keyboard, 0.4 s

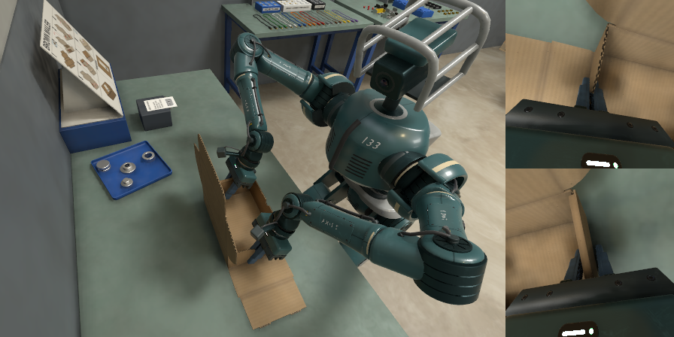R -26 694 578, -44 88 -19, -38 1 93, 23. L 57 698 359, -45 88 -18, -37 0 93, 4. Base. Camera 717, 6 71 70, 100 -9 0

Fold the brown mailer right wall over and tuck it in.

R> f1 x23 L> r13 z26
